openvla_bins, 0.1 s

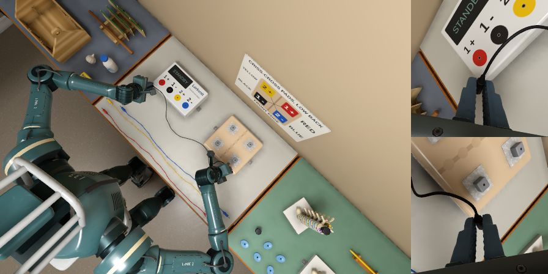R 103 151 1041, 51 0 86, 78 -42 -46, 11. L -265 -247 1083, 27 -37 89, -22 87 43, 10. Base. Camera 1177, 0 -15 -99

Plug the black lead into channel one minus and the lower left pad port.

121 117 124 147 123 133 0 135 131 124 121 148 122 0 128 128 128
